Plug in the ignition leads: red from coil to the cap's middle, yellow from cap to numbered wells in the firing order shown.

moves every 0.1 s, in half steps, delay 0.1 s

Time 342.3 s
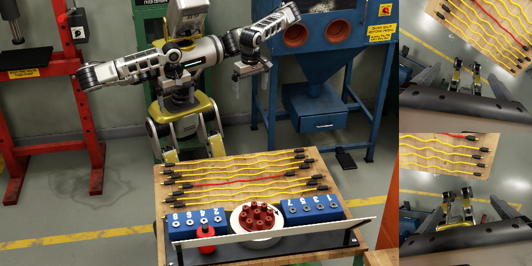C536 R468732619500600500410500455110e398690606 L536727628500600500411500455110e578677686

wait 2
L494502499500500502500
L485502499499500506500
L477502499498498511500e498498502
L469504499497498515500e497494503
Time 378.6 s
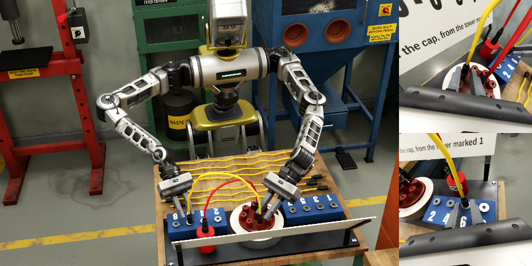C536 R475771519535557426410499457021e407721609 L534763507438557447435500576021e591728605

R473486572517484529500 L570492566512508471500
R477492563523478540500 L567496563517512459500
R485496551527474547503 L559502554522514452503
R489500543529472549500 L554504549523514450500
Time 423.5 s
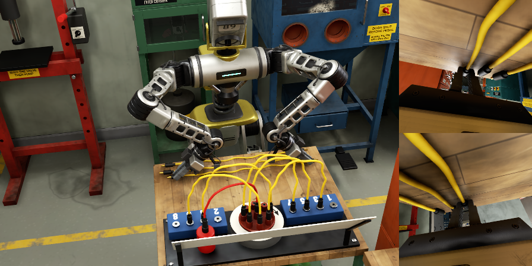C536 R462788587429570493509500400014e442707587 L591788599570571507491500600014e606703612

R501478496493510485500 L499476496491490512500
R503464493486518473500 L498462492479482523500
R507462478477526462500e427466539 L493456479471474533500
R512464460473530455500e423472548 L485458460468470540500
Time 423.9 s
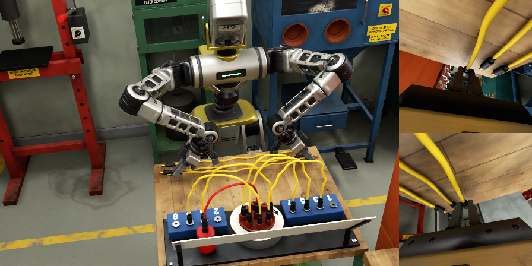C536 R462783585440580494499492400014e434704590 L591782598560580504481509598014e612699616

R518466443473530453500 L473456443466468540500
R524464433473530455500 L460452431466470539500
R528464426474528457500 L445452422468472538500
R534466425476526458500 L434454418470474538500e493492497
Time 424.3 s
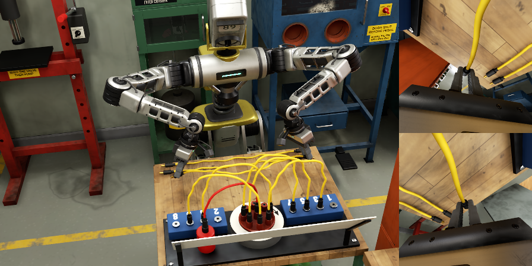C536 R466775572469594487471477407014e420700600 L583772584534594493454523586014e621696625

R536468424477526462500 L426456418471474535500e480492486
R539470426479524464500 L418460418470476531500e470494476
R541472429479522464500 L410466420472476531500e462500470
R542476433479522464500 L405468423472476531500e458502467
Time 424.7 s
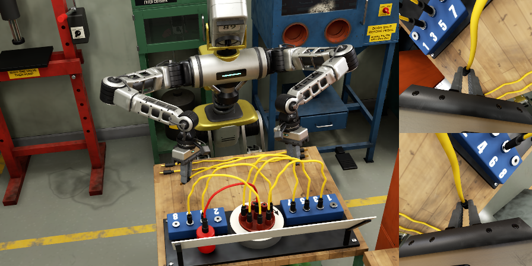C536 R475768556493597475447475419014e416701602 L567763566512596476432525569014e617694622

R541480435480522466500 L401474426474478530500e453506465
R543484437478524466500 L399478426472478531500e449510464
R544490439478524464500 L399486426472478531500e445512465
R546492440479522464500 L401490426472476531500e441516466
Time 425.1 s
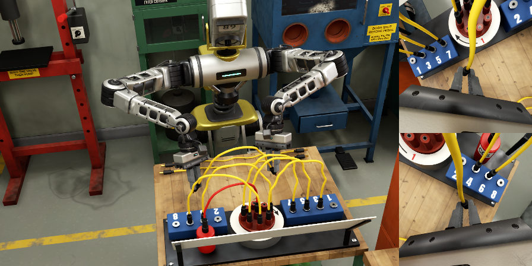C536 R484764541512591459427480434014e416703601 L545757550496591458416519550014e607695615

R547496434479524464500 L407496423471476533500e442524468
R548500430478524464500 L418502420471478533500e444528472
R544506433480520468500 L442510423476480528500
R536512441484516475500 L462514433480482521500
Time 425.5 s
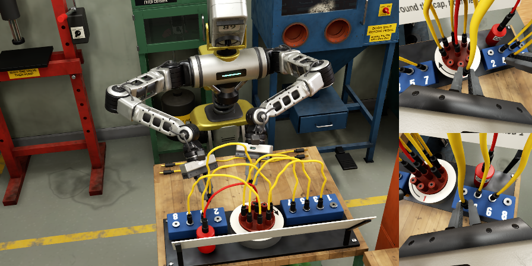C536 R494763527527577443413493451014e420707598 L526756533484578439405506532014e594700608

R525514455490510484500 L481516451487490513500
R514512472494504493500 L493514469493496506500
R507506486498502498500 L498508484
R503502495 L497504495
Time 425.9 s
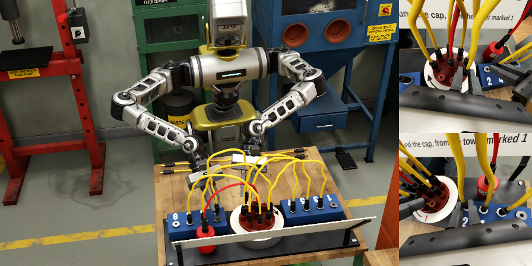C536 R499766518530571436410500457014e424712594 L522759523482571432403500525014e588706605

R500500498
L502500500
hold
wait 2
R500506500 L500504500
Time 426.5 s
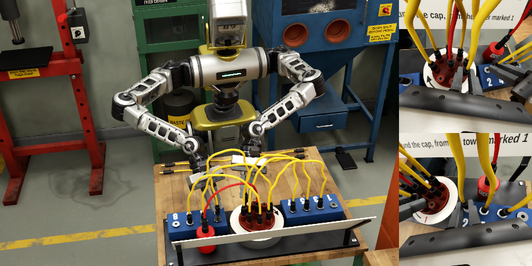C536 R499766518530571436410500457014e425712594 L522760522482571432403500525014e587707604

R502512500 L502510500
R502514498 L502514500
R500514500 L500514500498500500500
R498514500e500502500 L500514500
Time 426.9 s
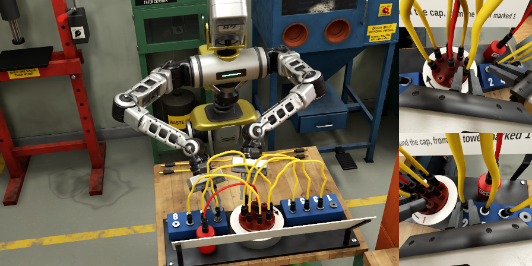C536 R499768517530571436410500457014e425713593 L522762522483571432403500525014e587708604

R500514500e500502500 L500514500
R500514500e505500497
hold
hold
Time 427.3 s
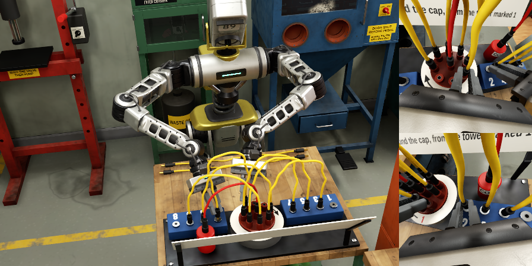C536 R499769518530570436410500457014e425713593 L522763522482570431403500525014e587709604

L502504500
R500512498 L502506500
R500524498504500501500 L502518500503500497500
R500540498 L502536500505500497500
R500564500507500505500 L502556500508500498500e489518496
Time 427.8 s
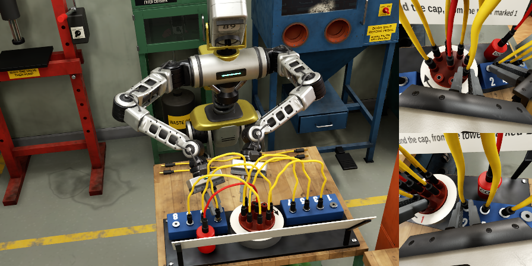C536 R499770518531570436410500457014e426713593 L522764522482570431403500525014e587710604

R500578500512500506500 L502572500512500497500
R500582498 L502572500
R500570498 L502566500
R500532500511498502500 L502532500509500496500
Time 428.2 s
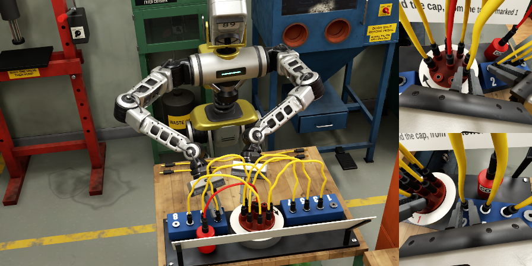C536 R499772518530569435410499457014e427716592 L522766522482569430403500525014e586711604

R500500500506498501500 L502500500505500497500
R500492500 L502492500
R500490500502500500500 L502490500
hold
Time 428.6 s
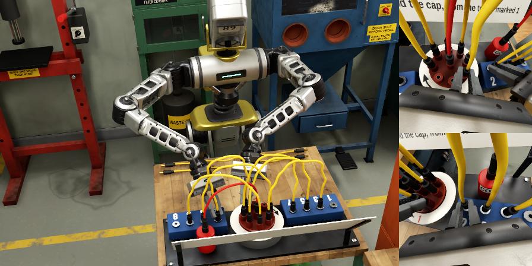C536 R499772518530571437410500456014e425715593 L522765522482571432403500525014e587710604

hold
R500490500500500500510 L502490502498500500510
R500490500500500500507 L502490502496500501507
hold
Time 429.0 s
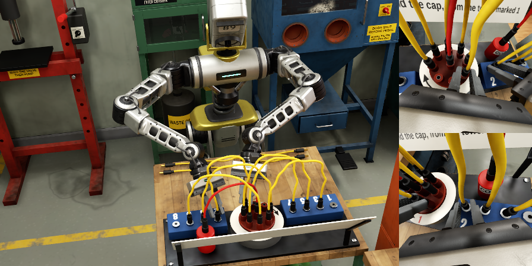C536 R499771517531571436410500456024e425715593 L522764522482571432403500525024e587710604

hold
hold
R497502507 L501502506
R495500513e491492506 L503498514
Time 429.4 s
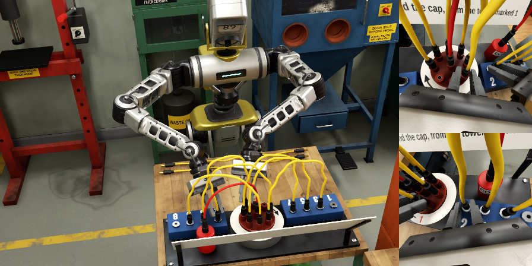C536 R499771518530571437410500456021e425714593 L522764523482570431403500525021e587709604

R484494530 L509492533
R475488553 L517488556502500498500e538472514
R466486575507492511500 L526488580509508488500e544456521
R460486587514484526500 L533490593519516477500
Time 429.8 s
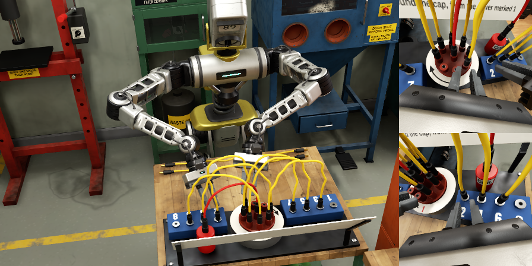C536 R495769526530572437410499456021e420713597 L525762532483571432403501526021e592706606

R462492585521476538500 L539494592528524469500
R464496578526470543503 L542498585534528461503
R464498576529470547500 L543502581536530459500
R462498576527470547500e507466503 L545504580536530459500
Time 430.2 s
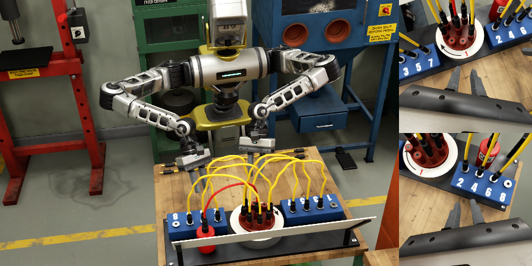C536 R487767544518587454423484439024e414707602 L533761551492587451412517545024e600697611

R462498576527470547500e512466499 L552506583536530459500
R462500576527470547500e515474495 L556508584536530461500
R462502576527470545500e517474494 L560510583536530461500
R461504574527470545500 L563510580536530459500
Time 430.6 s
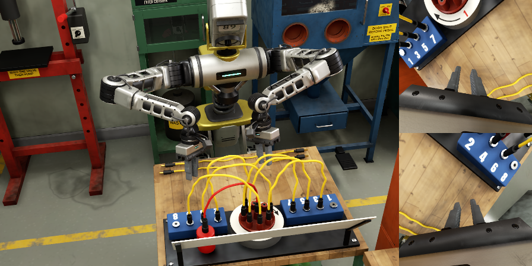C536 R478767561494596473446474420024e416700603 L545762569511596475432526568024e601692613

R461506572527470547500 L563514580534530460500
R463508572527470547500 L565516578534530461500e497490503
R464510570527472545500 L564520576536528459500e492492500
R464512566527472545500 L563522572536528459500e484500493
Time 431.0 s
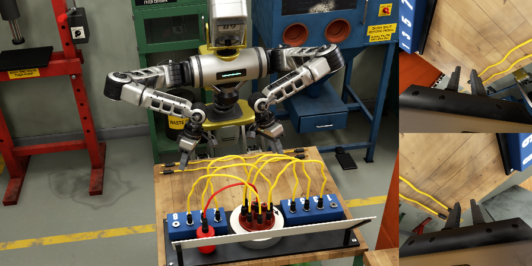C536 R471768575469594486471476407024e421696600 L557765584532594492453524585024e602689615

R466516559527470545500 L560526564534530460500
R469520554526472543500 L556528559534530461500
R474530547523476538500 L551536552529526467500
R480536537517480531500 L542542542522520472500
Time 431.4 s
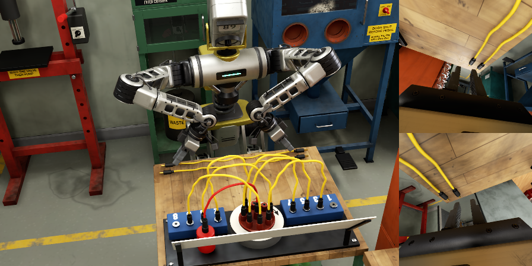C536 R462772589438578493501492400024e431696594 L572771600562579505482507598024e599691613

R487536523511488520500 L527540527514512482500
R492530512 L513532513506504492500
R497520505502498502500 L505520505
R500510502 L500510502
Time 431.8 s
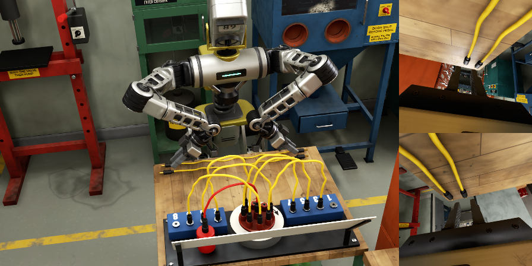C536 R460779594430571493509500400024e438701589 L577779605571571507490500600024e596697609

hold
hold
L500500498
hold
R498504498 L504504499
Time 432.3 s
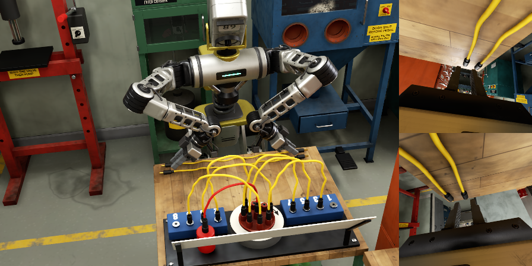C536 R460780594430571493510500401024e439702589 L577780605570571507490500600024e596698609

R481520496 L521520501
R466536495e480514504 L535536502
R470538496 L529538502502502500500
R483530498 L516532500
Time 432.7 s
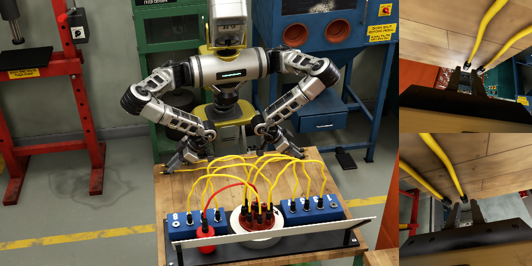C536 R455785593430571493510500400024e436703589 L582785606570571507490500600024e598700609

R494520499 L506520501500500500500e497506497
R500510500
L500504500
R502504500500500498500
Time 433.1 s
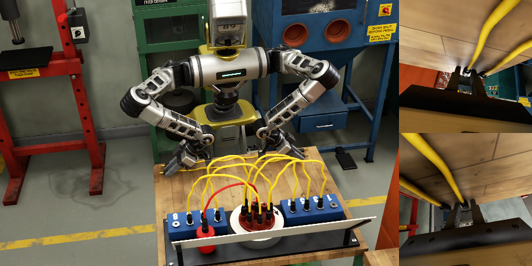C536 R454788593429570493510500400024e436706589 L583788606571570507491500600024e598702609

hold
R502504500500500498476 L500504500500500502476
hold
hold
hold
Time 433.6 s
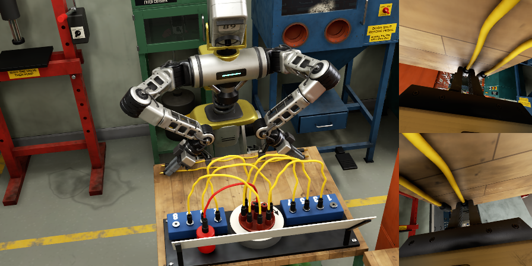C536 R454788593429570493510500400014e436706589 L583788606571571507491500600014e598702609

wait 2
R500500500 L500500500
R500494500499502496500 L500494500498498502500
R501478496493510485500 L500478498491490512500
R502464491486518474500 L499462494481482523500
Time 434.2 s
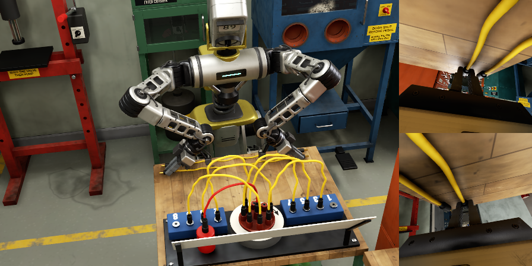C536 R454787593431572493508499400014e435705590 L583787606569572507489501599014e599701609

R503464477480524466500 L497458478472476531500
R505468460476528458500e412492563 L493460459470472538500
R507468441473528455500e413512567 L485458442468472538500
R506466429474528457500e431520559 L478456429468472538500
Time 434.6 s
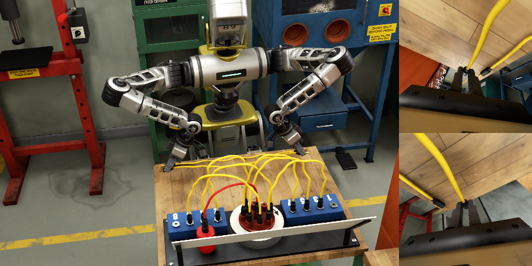C536 R455780587453588492487484402014e418701600 L582778599548588501468516593014e612694619

R507466421476528458500e451512548 L469454419467472536500
R507466414477526460500 L464454414469472536500
R507466412477526462500 L455456412471474535500
R505468413477524462500 L449458411471476533500e492500494
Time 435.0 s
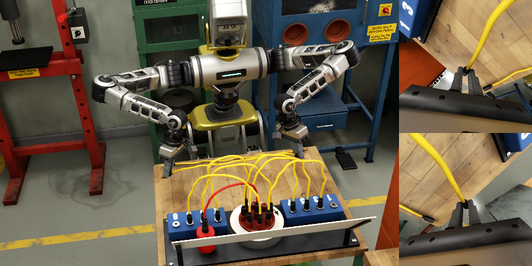C536 R456772569479596482460475412014e406704611 L575768581524596487444525579014e619692625

R503472413477524462500 L441462411470476531500e482498486
R503476413478524464500 L435464410473476533500e477502481
R503478415479524464500 L431470413473476533500e474508475
R504482419479524462500 L430476415471476533500e471510474
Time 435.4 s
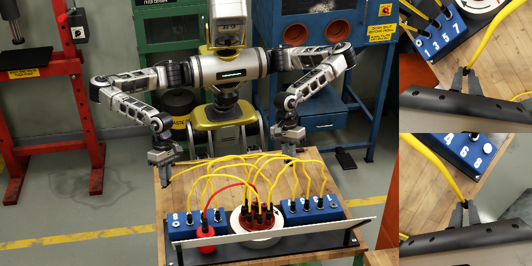C536 R457766550502595468438476425014e403706615 L562760561504595469424523561014e616692622

R505486421477526460500 L428484416469474534500e469514472
R507492423477526460500 L428492418469474534500e464520469
R515496421477526462500 L432496415471476533500e462524468
R523500421478524464500 L440502415473476533500e462532468
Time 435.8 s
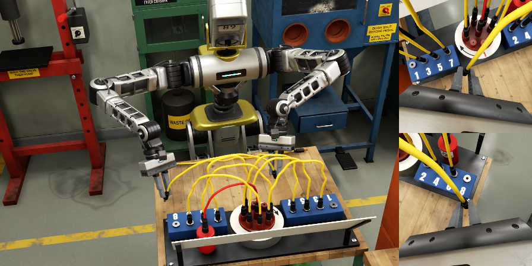C536 R459763532521585451419487443014e402709615 L546756543490585448410514540014e609695616

R529508428480520468500 L456510422476480528500e467534473
R529516440486516474500 L471516435481484523500e472534478
R523516458491510486500 L484516455487490513500e480528484
R515512474 L492514473493496506500e485518489
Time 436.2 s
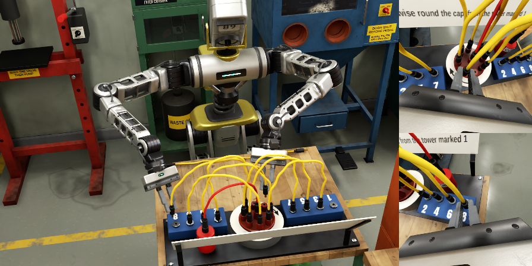C536 R464765517530572437410499456014e406711610 L538758527483572433403501526014e601702610

R508506488500500498500 L495508487
R503504495 L499504494
L500502498
hold
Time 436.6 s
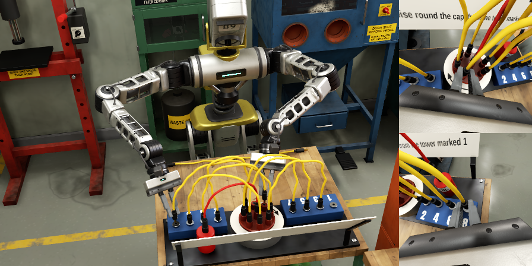C536 R465766514530571436410500457014e408712607 L537759524482571431403500525014e599704608

hold
R502506502498500500500 L500506500
R502510502 L500512500
R502514500 L500514500
R500514500 L500514500
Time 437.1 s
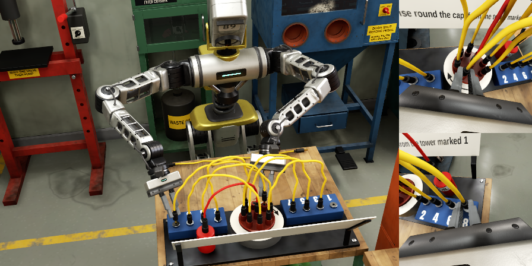C536 R466767514530570436410499457014e408713607 L537761524482571432403500525014e599705608

R500514500 L500514500
R500516500 L500514500
R500516500
hold
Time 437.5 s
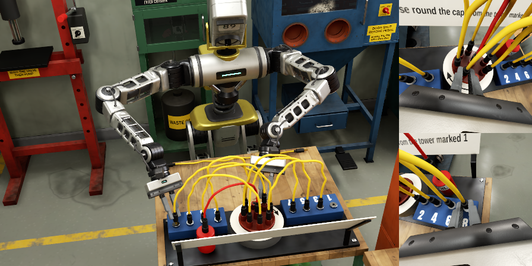C536 R466769514530570435410499457014e408713607 L537763524482570431403500525014e599706608

hold
hold
R502524500504500499500 L500524500504500499500
R502540500506500501500 L500540500506500499500
R502562500509500504500 L500560500510500498500
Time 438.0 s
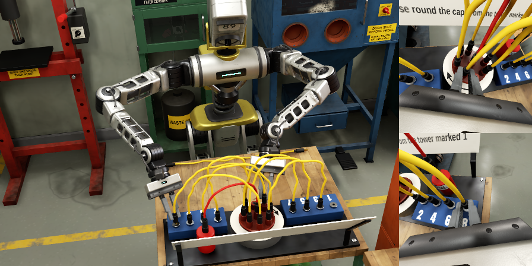C536 R466770515530570435410499457014e408714607 L537763524482570431403500525014e599707608

R502578500511500504500 L500576500514500497500e484528491
R500580500513500503500e517512484 L500576500e484522491
R500566502 L500566500e491518496
R502534502511500502500 L500532500510500498500e498504498
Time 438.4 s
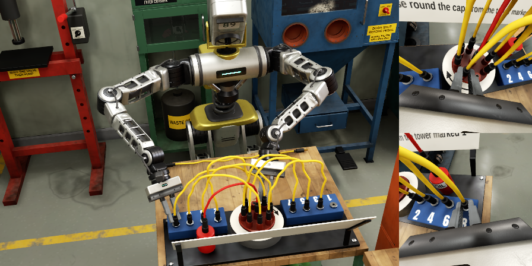C536 R466772514530569434409499458014e410715605 L537766524482569430403500525014e598709607

R502500502506500501500 L500500500506500499500
R502492502 L500492500
L500490500502500498500
R502490502
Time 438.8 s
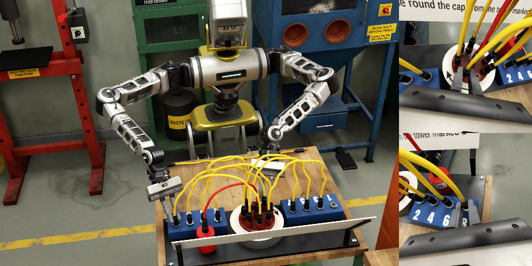C536 R466772514530570435410499457014e409714606 L537766524482571432403499525014e599708608

hold
R502492502500498498510 L500490502498500500510
R502492502500498498507 L500490502498500500507
hold
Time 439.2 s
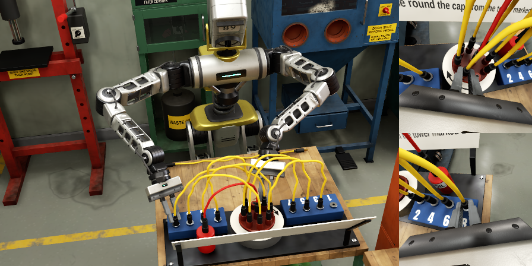C536 R466772514530570436410500457024e409714606 L537765524483571432403500525019e599707608

hold
hold
R495500507 L501502506
R493498514 L503500514
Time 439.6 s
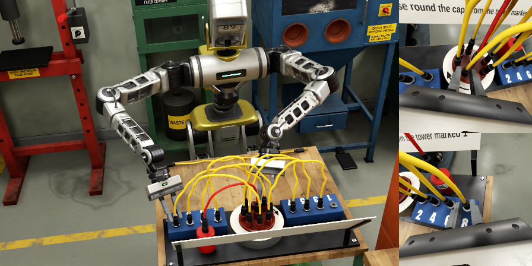C536 R466771514531571436410500457021e409714606 L537764524483571432403500525021e599707608

R487492532 L509494533
R479488552500500502500 L517488556502502498500
R472486576507492513500 L524486581510508490500e543464529
R472486593514484524500 L530488598518516480500e538452532
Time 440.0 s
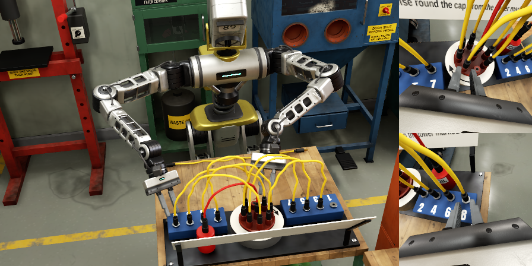C536 R463769521530571436410499457021e404714612 L539763531483571432403501526021e604705610

R478492593521476536500 L532494595526524470500
R484496586526472543503 L532500589532528462503
R488498583529470545500 L534504587536530459500
R491498586529470547500 L538506588538530459500
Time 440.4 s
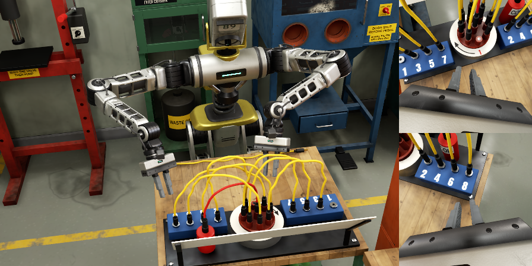C536 R458767541520585451420485442024e399712620 L545761551489585448410515542022e610695617

R494498590527470547500e511476487 L541506589536530459500
R498500589527470545500e514472482 L541508591536532459500e492472510
R500502590527470545500 L543510591536530459500e489474507
R502504592529470547500 L545510590534530460500e488480503
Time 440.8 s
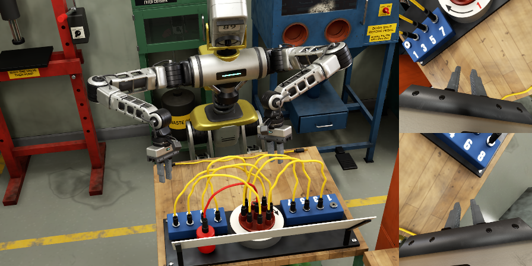C536 R456767560497596471442475423024e400708619 L554762571508596472429525566024e610689620

R504506591529470547500 L547514590534530460500e488486501
R508508590527470545500 L549518589536530459500e483490496
R509510586527470545500 L546520586536530459500
R508514582527472545500 L545520582534528460500
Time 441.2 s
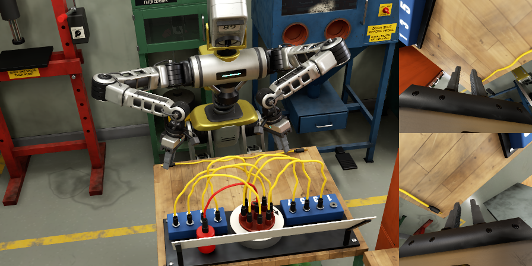C536 R457768580469594486470476407024e407702611 L564765590533594492454524586024e608686620

R509518578527472545500 L544526576534528460500
R510520572526472543500 L541530571534528461500
R512528561525474537500 L536536561529526467500
R511536551519480531500 L529540549524520472500
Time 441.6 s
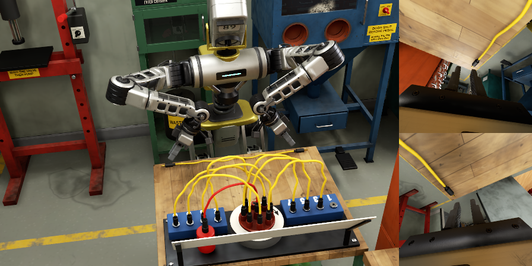C536 R459771597441580493498489401024e425699596 L574770607559580504480510597024e601687615

R508536533513488520500 L520538532514512482500e468526476
R504532516e537522483 L510534516507506494500
R501520506e515508495 L501522506
R502510502500500500500 L500510500500500500500
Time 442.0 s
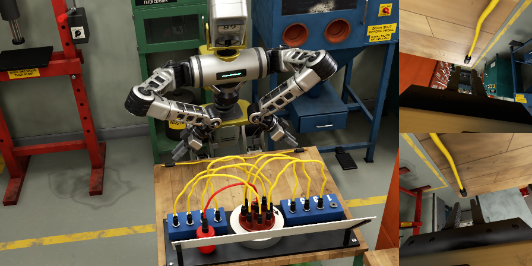C536 R461778604430571494509500400024e440704588 L578778615570571506491500600024e595693610

hold
hold
hold
R481520498500500498500 L519520502
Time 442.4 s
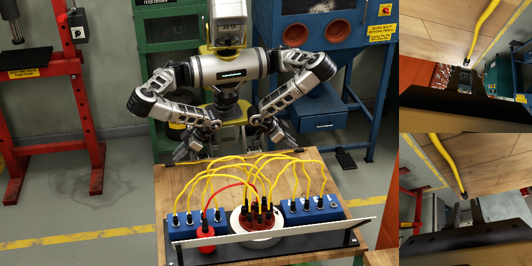C536 R461780605429570494509500400024e441705587 L578780615570571506491500600024e595694610

R464538496 L538538504500498500500
R471538498 L531540503
R485530499 L516530500
R496520499 L506520499
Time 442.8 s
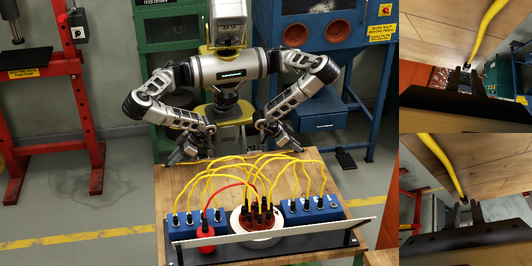C536 R456786604430571494509500400024e437708588 L584786616570571507490500600024e598698610

hold
R500502500 L500504500
R500504500502500498476 L500504500500500500477
hold
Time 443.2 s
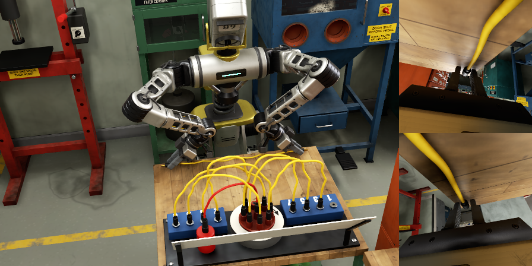C536 R455788604430571493509500400024e437710588 L585788616571570507490500600023e598699609

R500504500500500500500 L500504500
hold
hold
hold
